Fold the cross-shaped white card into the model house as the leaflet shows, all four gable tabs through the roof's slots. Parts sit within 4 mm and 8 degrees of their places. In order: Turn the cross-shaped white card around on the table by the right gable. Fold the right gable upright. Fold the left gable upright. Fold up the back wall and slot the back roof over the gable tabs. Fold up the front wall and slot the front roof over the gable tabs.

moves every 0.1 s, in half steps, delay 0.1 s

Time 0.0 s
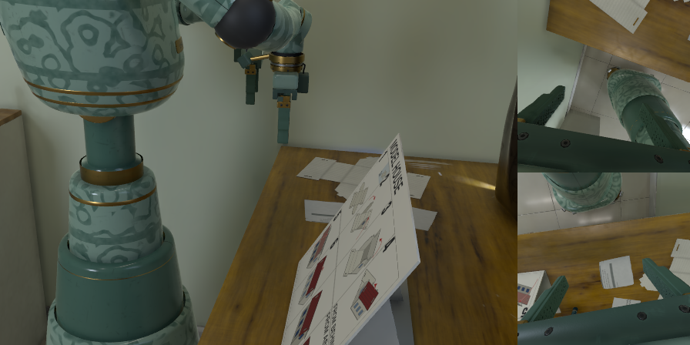C522 R513596544500600500506500600110e493529476 L497595613501600500494500400110e432543646

hold
B500500503
B499498511
B498497521
B497495531
B496494541
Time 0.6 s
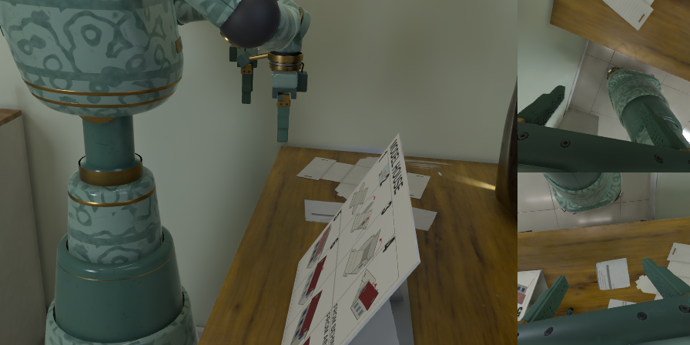C522 R512596548500600500500500600110e496529478 L492595616501600500500500400110e425543645

B496492550
B495491558
B494490566
B494489571
B494488574
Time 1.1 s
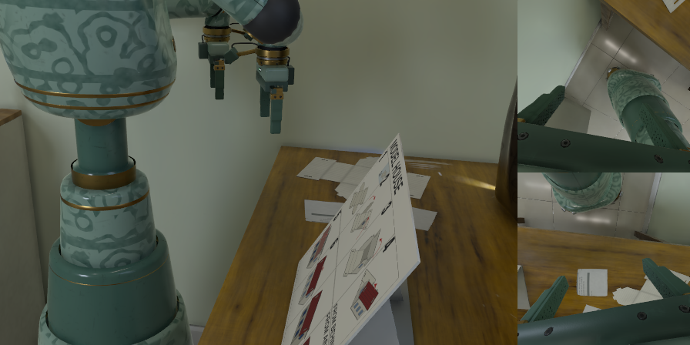C522 R504596562500600500477500597110e505529491 L469595624501600500523500403110e398543637

B494488577
B494488579
B494488579
B493488576
B493489573
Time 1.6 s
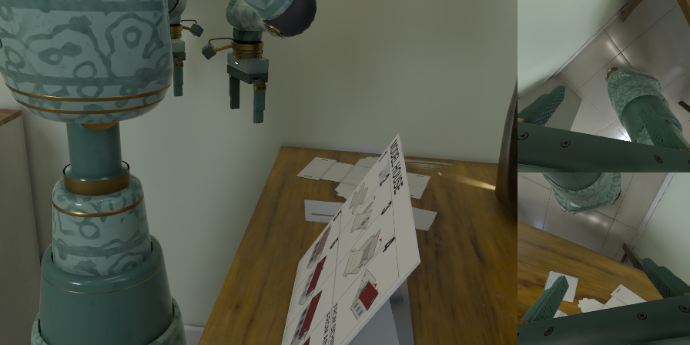C522 R490596577500600500450500587110e512529509 L439595626501600500550500414110e366543618

B494490568
B495490562
B496491555
B496493547
B497495537
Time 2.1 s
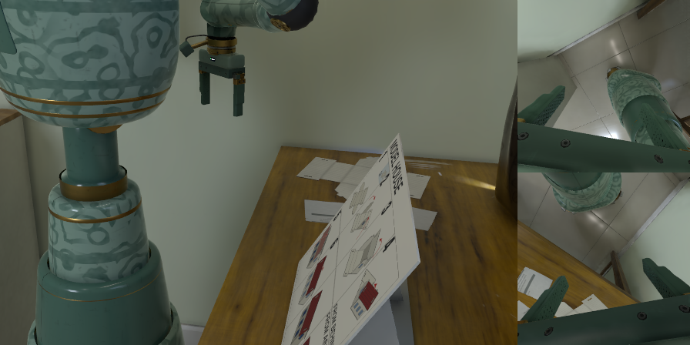C522 R477596585500600500432500573110e513529524 L416595622500600501568500427110e347543597

B498496527
B498497517
hold
hold
L500500500
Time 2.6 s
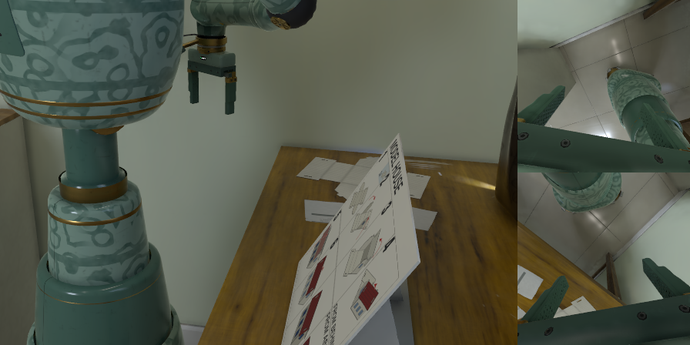C522 R474596587500600500428500569110e513529528 L411595620500600501572500431110e343543591

hold
hold
hold
E490499
E465497
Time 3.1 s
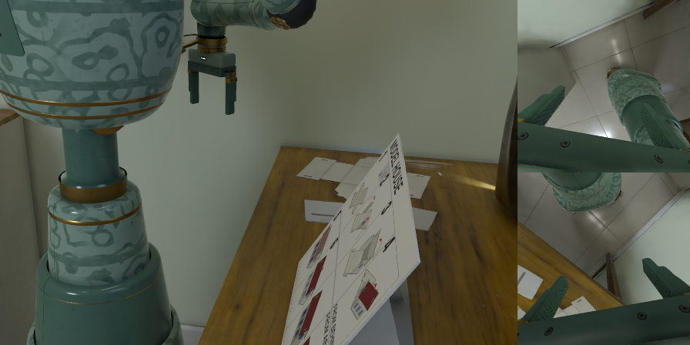C522 R474596587500600500428500569110e513529528 L411595620500600501572500431110e343544592

E432495
E401492
E382491
E381491
E397492
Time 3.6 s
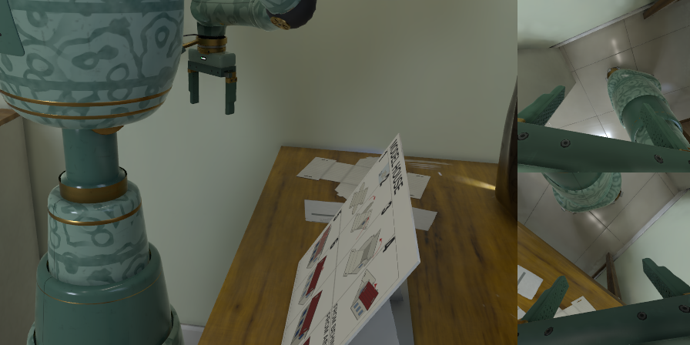C522 R474596587500600500428500569110e513529528 L411595620500600501572500431110e343544592

E429494
hold
hold
hold
hold
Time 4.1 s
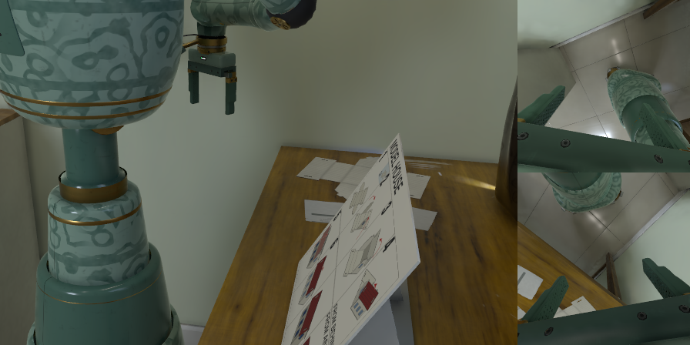C522 R474596587500600500428500569110e513529528 L411595620500600501572500431110e343543592

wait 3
R502500501
R505500504503500500500
R511500512507498495500
R520500520511496494500
R527498526515496492500
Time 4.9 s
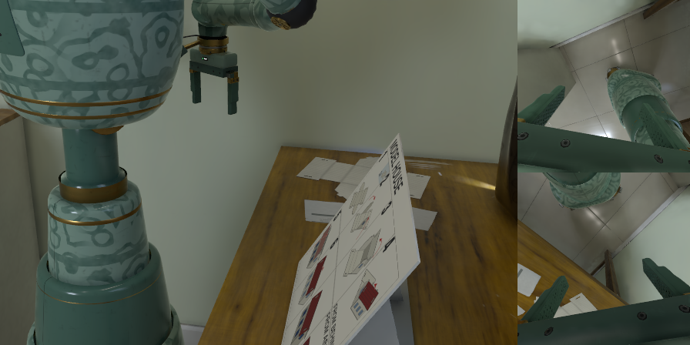C522 R476596590503600504427499568110e513529528 L411595620500600501572500431110e343543592

R535496536519494490500
R544494544525490487500e515490495
R550490549530488484500e519488493
R556484557533486481500
R561474564535480478500
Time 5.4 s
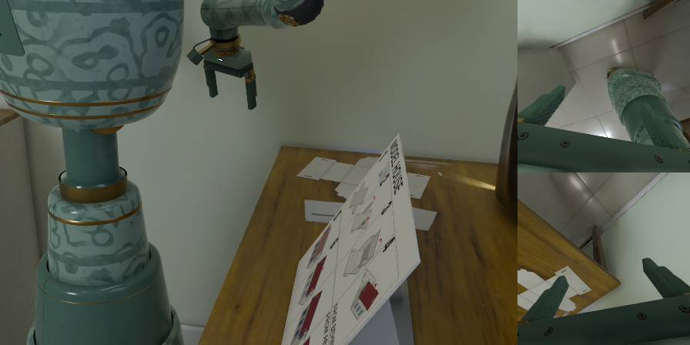C522 R488594602514595529420494560110e517526526 L411595620500600501572500431110e343543592

R564466566538476472500
R564456569539472467500
R563446568540466463500
R559436567541462459500
R551426563541456453500e524490481
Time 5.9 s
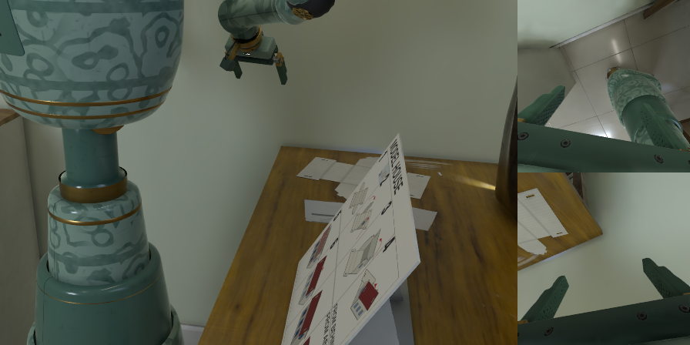C522 R505581621526571565406504533110e523522524 L411595620500600501572500431110e343543592

R541420557539452446500e523492480
R527420548536448441500e523488480
R514420539532444438500e524484481
R502424528528440434500e526482480
R488436516523436427500e526478480
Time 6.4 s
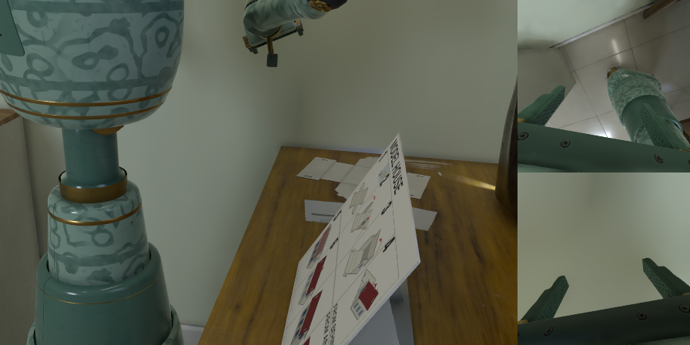C522 R511560634513534593415551493110e529518519 L411595620500600501572500431110e343544592

R476450503517432422500e526472483
R469468489510428418500e527466484
R471490475501424419500
R482510460490426423500
R498526448484432427500
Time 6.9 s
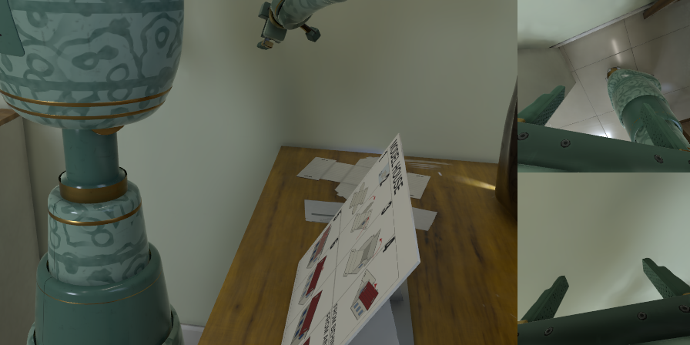C522 R505554630472535589489591461110e537507516 L411595620500600501572500431110e343544592

R517534438477436435500
R538536429472442438500e518450492
R554532422468448443500e515448492
R568528419464454447500e512448492
R578520417463460452500e510448495
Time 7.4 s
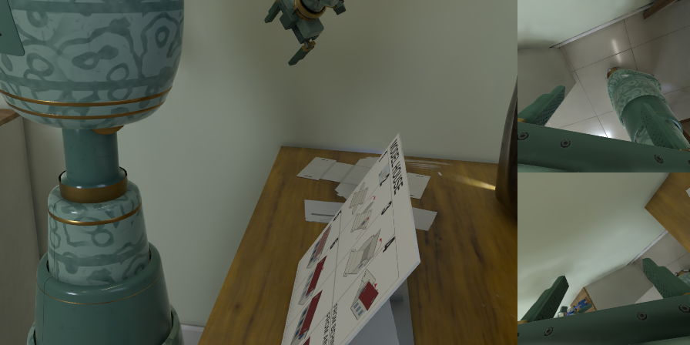C522 R516563610463574556559565453110e541493514 L411595620500600501572500431110e343543592

R585512417464468456500e508452497
R586500419463474460500e507454492
R585492420465478464500e505458494
R580486426467482468500e504464493
R573482434470486474500e502470494
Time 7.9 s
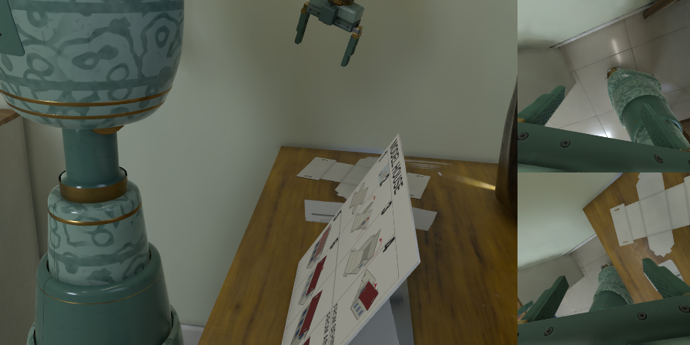C522 R539563589484596522587524457110e543482511 L411595620500600501572500431110e343544592

R564480442472490478500e500472497
R552480450476494482500e500476497
R541480459481496486500e500480497
R530484468485498490500e500488500
R520488480490498494500
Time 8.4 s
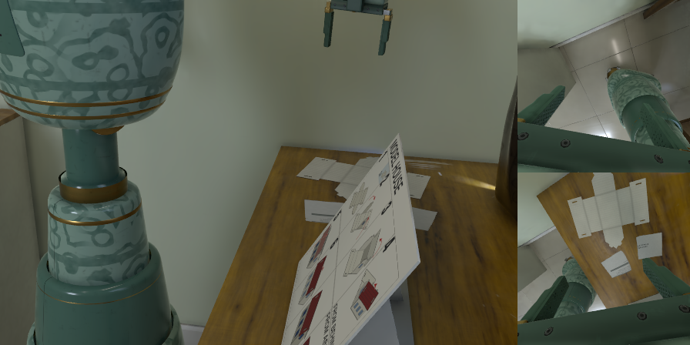C522 R553558577499600502592502460110e544476509 L411595620500600501572500431110e343544592

R509494489
hold
R501498498
hold
hold
